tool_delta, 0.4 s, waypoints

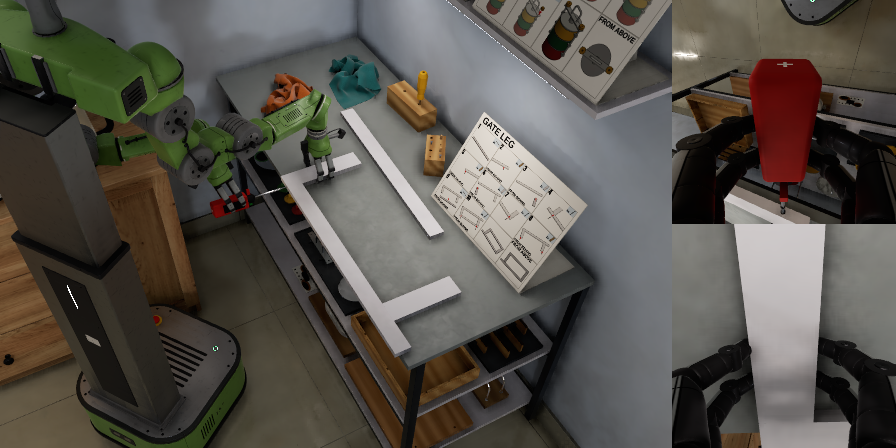R -66 1449 1583, 0 100 0, 44 0 -90, 52, tips 19 -34 145, 18 34 145, -18 34 145, -18 -34 145. L -313 1450 1445, 37 91 -19, -41 34 85, 34, tips 19 25 145, 18 -26 145, -18 -25 144, -18 25 145. Base. Camera 1463, -1 73 68, 100 1 0

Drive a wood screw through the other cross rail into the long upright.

R489500506500500500486t499549474i500436456m500436456r500563456 L486498497500499500485t500455472i500559452m500558453r499441452
